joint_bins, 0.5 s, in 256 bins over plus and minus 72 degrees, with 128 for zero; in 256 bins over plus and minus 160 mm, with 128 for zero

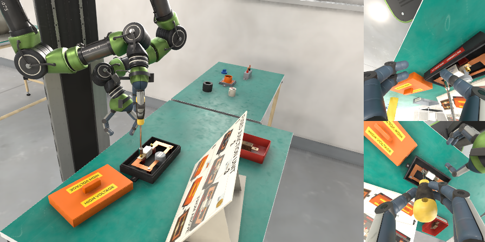R joints -62 7 105 -39 -100 -112, 341 128 232, -1 0 -100, -96 29 1, 22, tips 0 -21 144, 12 16 146, -12 20 145. L joints -78 -33 110 -40 -100 -27, 226 96 80, 37 -17 -91, 42 91 0, 59, tips 0 39 137, 12 -38 138, -12 -37 138. Torso joints 838. Base. Camera 1154 -188 685, -75 44 -49, 48 87 6

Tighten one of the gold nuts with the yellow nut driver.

139 119 136 173 162 52 15 128 128 128 128 128 128 128 128 128 128 128 128 128 128 128 120 128 128 128 128 128 128 128 128 128 128 128 128 128
